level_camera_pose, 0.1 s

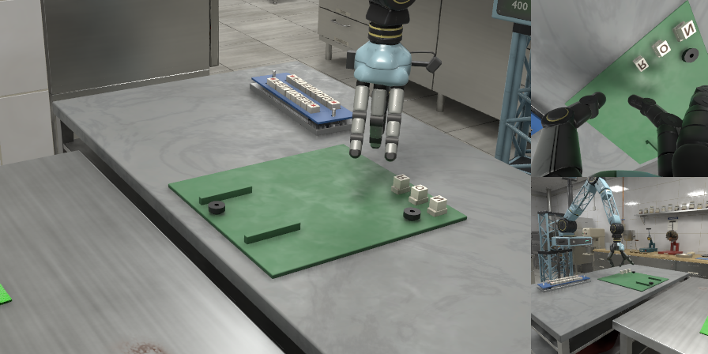R 219 601 1489, 0 100 0, -18 0 -98, 37, tips 0 -36 175, 30 123 158, 0 25 177, -30 122 159. Camera 702, 1 42 91, 100 -2 0
R555650622500600500482500402037t500500500i500500500m500500500r500500500

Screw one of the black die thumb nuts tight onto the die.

R558650612500600500491500400031t500503500i500501499m500500501r500502498
